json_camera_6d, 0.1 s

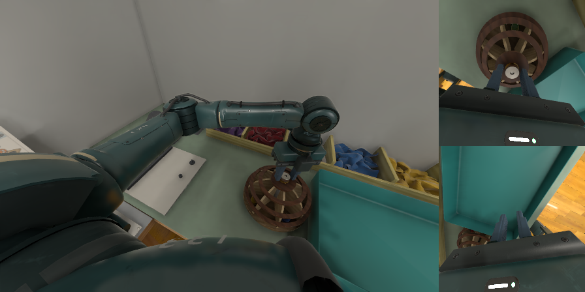R 449 180 243, 0 73 69, 18 67 -72, 21. L 199 89 439, 0 73 68, 100 -5 5, 36. Base. Head 26 43. Camera 1330, 0 -73 -68
{"right": {"position": [0.449, 0.180, 0.243], "rotation": [0.984, -0.124, 0.132, 0.181, 0.675, -0.716], "gripper": 0.021}, "left": {"position": [0.199, 0.089, 0.439], "rotation": [-0.064, -0.682, 0.728, 0.998, -0.045, 0.046], "gripper": 0.036}, "base": [0.000, 0.000, 0.000], "head": [0.452, 0.750]}

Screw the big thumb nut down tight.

{"right": {"position": [0.448, 0.181, 0.243], "rotation": [0.984, -0.124, 0.132, 0.181, 0.674, -0.717], "gripper": 0.021}, "left": {"position": [0.199, 0.089, 0.439], "rotation": [-0.540, -0.570, 0.619, 0.842, -0.367, 0.396], "gripper": 0.036}, "base": [0.000, 0.000, 0.000], "head": [0.450, 0.747]}
